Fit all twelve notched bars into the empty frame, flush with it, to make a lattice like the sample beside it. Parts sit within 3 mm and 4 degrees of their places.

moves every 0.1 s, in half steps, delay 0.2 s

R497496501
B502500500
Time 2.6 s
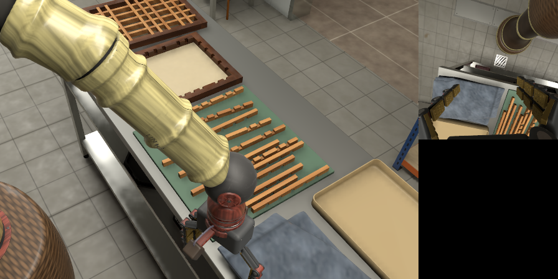C548 R514710350499600500423499563132e442566353

B508501500
B515503500
B522504500
R498498504 B528505500
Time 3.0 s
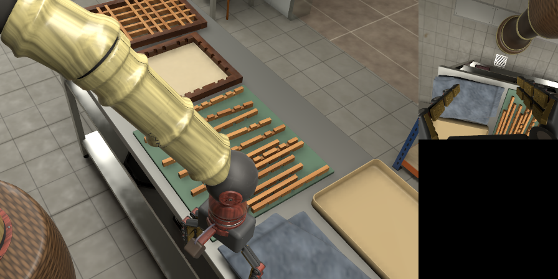C548 R516710353499600500423499563132e443566356

B534506500
B538506500
B540506500
B541507500
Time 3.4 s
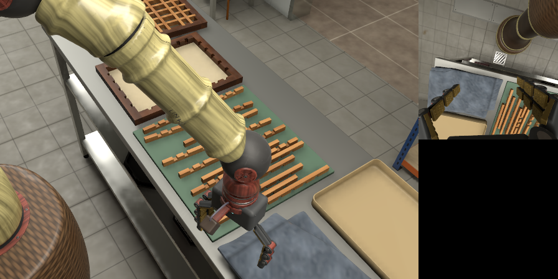C548 R523710365499600500423499563132e451566369

B540507500
B538506500
B534506500
B529505500
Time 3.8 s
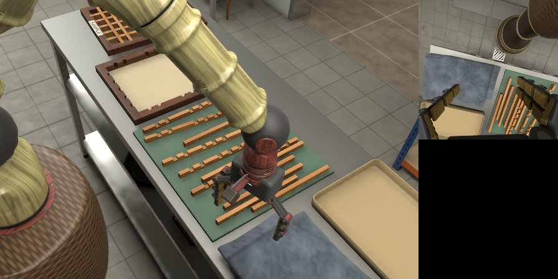C548 R532710380499600500423499563132e459566383

B524504501
B519502502
B511501500
hold
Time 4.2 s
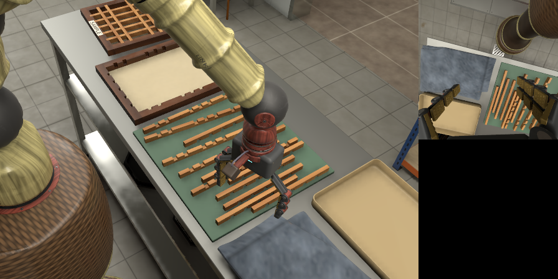C548 R534708390500600500423500563132e467568392

hold
hold
hold
hold
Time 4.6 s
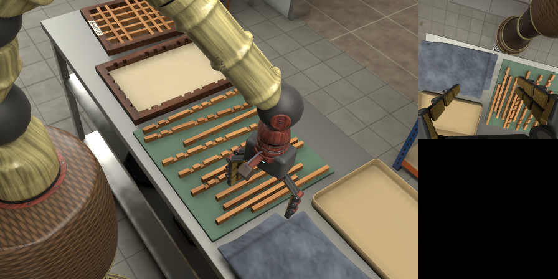C548 R536709389500600500423499563132e470569392

hold
hold
hold
hold
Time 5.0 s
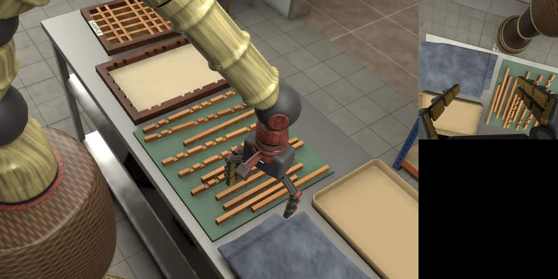C548 R536709390499600500423499563132e470569393

hold
R503512520500500500460
R501520541500500500460
R498528567500502500460
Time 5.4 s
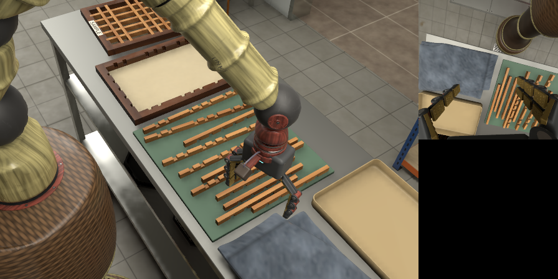C548 R536710391500600500423500563132e470569393

R498534585500504500500
R496540593500508500460
R495540595502512501460
R497538596502512501460
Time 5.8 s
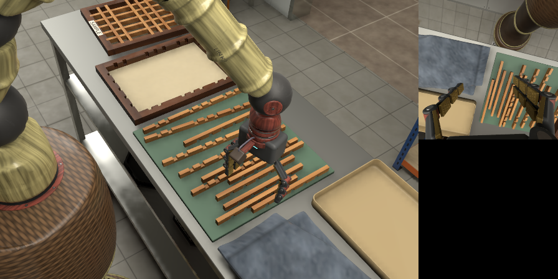C548 R534717410500600499426500567106e473572401

R497538596502512501460
R497540596503514499460
R494540596503514499460
R494540596503514499460
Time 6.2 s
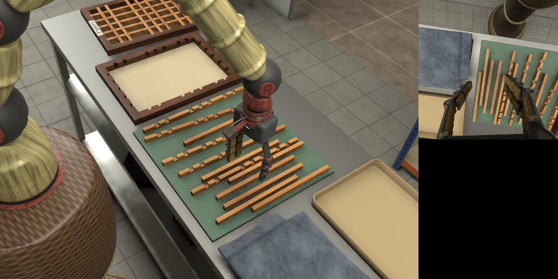C548 R533725431500600499433500574069e476576412

R496540597503514499460
R497542596502514501463
R498544594502512501500
R497548591503512499500
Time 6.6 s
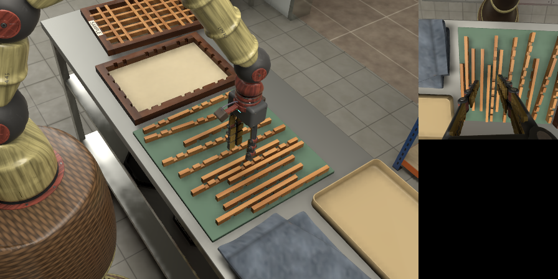C548 R531732449500600499440501580037e479582424

R497552587503512499500
R497554573502510501500
R499552554
R502544530503502499500
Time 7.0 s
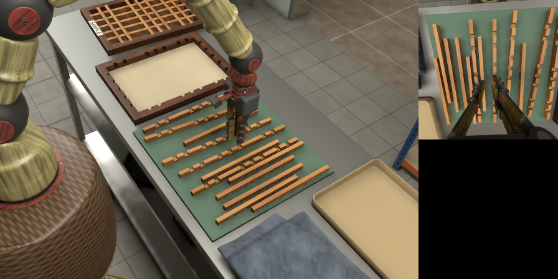C548 R529743467500600499447501585018e482591436

R502534513
R503520504
hold
hold
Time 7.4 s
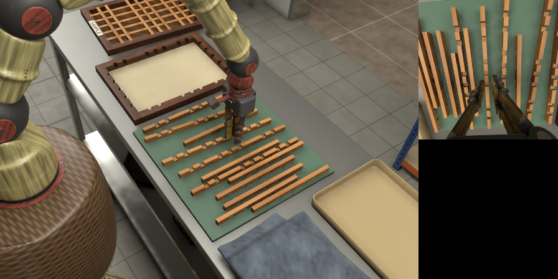C548 R529749472500600500448500585018e484596440

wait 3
R504506500
R507506499
R507506499
hold
